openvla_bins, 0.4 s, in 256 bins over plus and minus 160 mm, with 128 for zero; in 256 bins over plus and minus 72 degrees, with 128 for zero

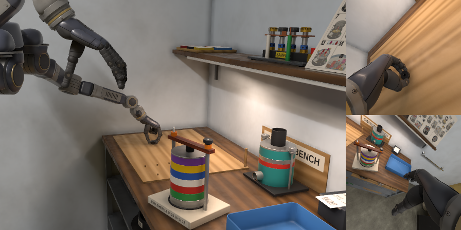R -173 -71 763, -2 97 24, 99 -2 17, 96, tips 15 -12 123, 21 106 124, 4 106 125, -13 107 122, -28 104 102. L -105 134 1811, -2 97 24, -97 4 -25, 20, tips 15 -30 124, 24 -66 125, 5 -64 125, -10 -40 61, -21 -40 55. Base. Camera 589, 2 -97 -24

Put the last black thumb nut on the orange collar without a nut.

128 128 128 128 128 128 255 128 128 128 128 128 128 128 128 128 128 128 128 128 128 128 129 111 123 128 128 128 14 128 128 128 128 128 128 128 127 128 128 127 126 128 127 126 128 128 128
